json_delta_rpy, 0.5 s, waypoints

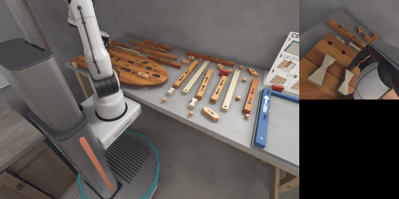R 391 410 920, 0 0 -100, 100 2 0, 50, tips 21 18 176, 21 114 178, 9 63 91, -14 60 80, -31 59 73. Base. Camera -265 -478 1409, 59 42 -69, 57 -82 -1

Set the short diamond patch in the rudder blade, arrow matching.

{"arm": {"position": {"x": 25.7, "y": 1.6, "z": 26.1}, "grip": 0.44, "thumb": {"thumb_x": -0.2, "thumb_y": -7.3, "thumb_z": 0.0}, "index": {"index_x": 0.0, "index_y": 8.7, "index_z": -0.1}, "middle": {"middle_x": 0.0, "middle_y": -1.6, "middle_z": 13.4}, "ring": {"ring_x": 0.1, "ring_y": -2.5, "ring_z": 11.6}, "little": {"little_x": 0.0, "little_y": -2.0, "little_z": 8.2}}}
